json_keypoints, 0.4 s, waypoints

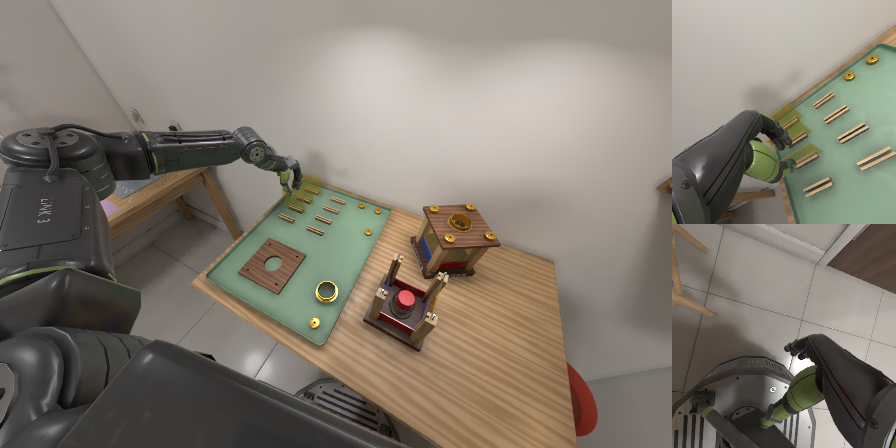R -63 -311 445, 37 52 -77, -37 -67 -64, 96, tips 15 -12 123, 21 106 124, 4 106 125, -13 107 122, -28 104 102. L 589 345 961, -1 0 -100, -99 15 1, 20, tips 15 -29 125, 23 -65 126, 7 -65 126, -10 -40 66, -22 -39 60. Base. Head 19 48. Camera 95 27 1423, 63 22 -74, 32 -95 0
{"right": {"points": [-108.0, -373.7, 537.5, -41.6, -272.2, 482.3, -85.1, -350.2, 408.3], "thumb": [15.0, -12.0, 123.1], "index": [21.1, 105.7, 124.2], "middle": [4.0, 106.4, 125.3], "ring": [-12.5, 106.7, 121.6], "little": [-28.1, 104.4, 102.2]}, "left": {"points": [590.3, 344.7, 1081.4, 569.5, 347.6, 961.6, 609.2, 341.5, 961.3], "thumb": [14.7, -29.5, 124.9], "index": [23.4, -64.6, 125.6], "middle": [6.6, -64.5, 125.6], "ring": [-9.8, -40.3, 66.2], "little": [-21.5, -38.9, 59.8]}, "base": [0.0, 0.0, 0.000], "head": [0.329, 0.837]}

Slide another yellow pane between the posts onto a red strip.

{"right": {"points": [-108.1, -373.6, 537.5, -41.7, -272.0, 482.3, -85.1, -350.1, 408.3], "index": [21.1, 105.6, 124.3], "ring": [-12.6, 106.7, 121.6]}, "left": {"points": [591.9, 339.5, 1030.5, 571.1, 342.4, 910.6, 610.8, 336.2, 910.3], "thumb": [14.6, -29.5, 124.9], "index": [23.4, -64.7, 125.6], "middle": [6.6, -64.6, 125.6], "ring": [-9.8, -39.9, 66.2], "little": [-21.3, -38.8, 59.8]}, "base": [0.1, -0.1, 0.000]}
